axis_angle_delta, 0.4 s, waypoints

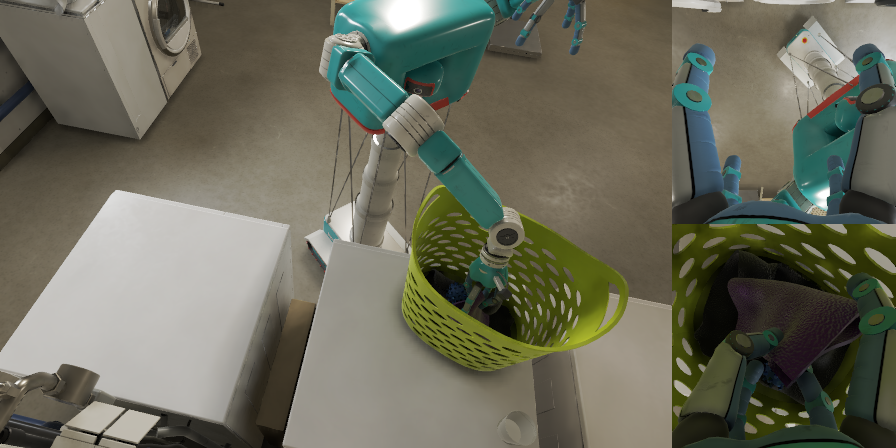R 651 -263 1026, 30 -21 -93, -94 -21 -26, 0, tips 0 -10 124, 68 0 124, 0 4 119, -37 0 123. L 356 -2 1480, 1 0 -100, 0 -100 0, 126, tips 0 73 123, 73 0 123, 0 -73 123, -73 0 123. Camera 755 -804 1877, -45 36 -82, 55 83 6

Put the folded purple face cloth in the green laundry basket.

right position: -6.0 -0.8 -2.8; rotation: -0.35 0.94 -0.03 11.8; gripper: 0.0; thumb: 0.0 1.1 -0.6; index: 0.0 0.0 0.0; middle: 0.0 -0.6 -0.3; ring: 0.0 0.0 0.0
left position: 0.0 0.0 0.0
